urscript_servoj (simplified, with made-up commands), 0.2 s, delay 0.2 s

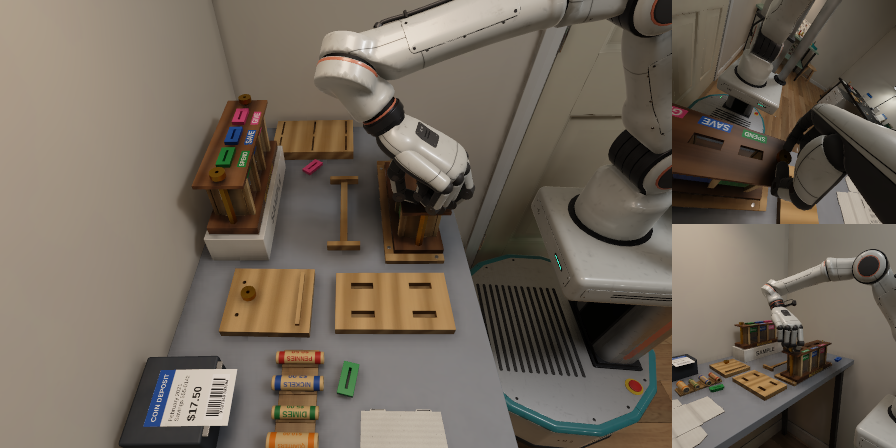R joints -13 27 79 -38 141 152, 504 143 133, -4 0 -100, -97 23 4, 9, tips 24 45 154, 25 87 155, 9 64 89, -15 60 80, -31 60 72. Torso joints 377. Base. Camera 609 644 620, 9 -67 -73, -99 -10 -3
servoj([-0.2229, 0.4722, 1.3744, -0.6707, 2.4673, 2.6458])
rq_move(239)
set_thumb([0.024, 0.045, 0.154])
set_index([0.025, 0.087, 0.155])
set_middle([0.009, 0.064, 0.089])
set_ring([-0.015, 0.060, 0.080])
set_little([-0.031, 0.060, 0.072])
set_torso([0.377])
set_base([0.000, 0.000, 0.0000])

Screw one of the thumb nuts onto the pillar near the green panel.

servoj([-0.2180, 0.4639, 1.3840, -0.6445, 2.4455, 2.6611])
rq_move(236)
set_thumb([0.024, 0.044, 0.154])
set_index([0.025, 0.088, 0.155])
set_ring([-0.015, 0.061, 0.079])
set_little([-0.031, 0.059, 0.073])
set_base([0.000, 0.000, -0.0001])
